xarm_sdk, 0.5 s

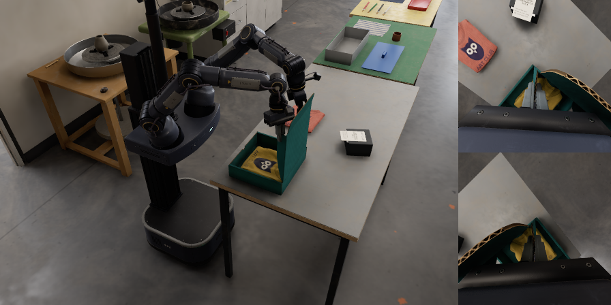R 612 -95 283, 17 -12 -98, -58 -81 0, 3. L 615 114 283, 17 12 -98, 56 -83 0, 3. Base. Camera 1048 -1210 1221, -40 65 -65, 87 49 -4
right.set_servo_cartesian([611.5, -95.1, 283.2, 179.9, -12.1, -35.5])
right.set_gripper_position(20)
left.set_servo_cartesian([614.9, 114.0, 283.2, -179.9, -12.1, 33.9])
left.set_gripper_position(21)
base.move(0.0, 0.0, 0.0)

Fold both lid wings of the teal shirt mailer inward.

right.set_servo_cartesian([608.0, -100.4, 283.5, 180.1, -12.1, -26.3])
right.set_gripper_position(228)
left.set_servo_cartesian([611.6, 119.5, 283.4, -179.9, -12.1, 24.3])
left.set_gripper_position(229)
base.move(0.0, -0.2, 0.0)
